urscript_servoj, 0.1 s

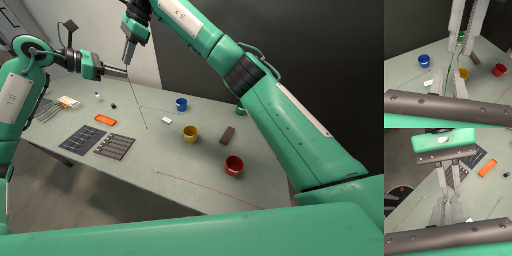R joints 97 -7 -57 52 -80 96 126, 629 187 1336, -18 52 -83, 89 45 9, 13. L joints 60 51 -31 106 -82 70 -22, 627 216 1288, 41 -77 -50, -90 -43 -7, 16. Torso joints 724. Base. Camera 135 -4 1513, 66 -6 -75, -8 -100 0
servoj([1.6848, -0.1179, -1.0033, 0.9021, -1.3905, 1.6713, 2.1972]) # right
rq_move(225) # right
servoj([1.0546, 0.8891, -0.5399, 1.8517, -1.4353, 1.2278, -0.3797]) # left
rq_move(218) # left
set_torso([0.724])
set_base([0.000, 0.000, 0.0000])

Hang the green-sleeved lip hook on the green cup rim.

servoj([1.6865, -0.1214, -1.0036, 0.8942, -1.3903, 1.6720, 2.1934]) # right
rq_move(232) # right
servoj([1.0543, 0.8891, -0.5398, 1.8522, -1.4357, 1.2275, -0.3782]) # left
rq_move(211) # left
set_base([0.000, 0.000, 0.0004])
